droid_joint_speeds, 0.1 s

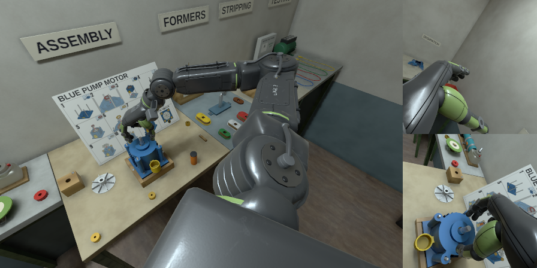R joints 112 90 -118 117 86 -47 2, 419 -360 991, 0 0 -100, 90 44 1, 57, tips 15 10 124, 23 82 125, 6 82 125, -10 40 66, -21 39 59. L joints 12 109 28 136 43 -73 150, 433 335 1411, 95 -26 -16, -30 -91 -29, 96, tips 15 12 123, 21 -106 124, 4 -106 125, -13 -107 122, -28 -104 102. Torso joints 457. Base. Head -65 45. Camera 56 -74 1428, 30 -64 -71, -91 -43 0

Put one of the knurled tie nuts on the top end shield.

[0.09, 0.00, 0.15, 0.04, 0.09, -0.22, 0.04, 0.47, 0.001, -0.036, 0.001, 0.000, 0.050, 0.000, 0.000, 0.050, 0.000, 0.000, 0.000, 0.000, 0.000, 0.000, 0.000, 0.00, 0.00, 0.00, 0.00, 0.00, 0.00, 0.00, 0.00, 0.000, 0.000, 0.000, 0.000, 0.000, 0.000, 0.000, 0.000, 0.000, 0.000, 0.000, 0.000, 0.000, 0.000, 0.000, 0.000, 0.000, 0.000, 0.00, 0.00, 0.00]
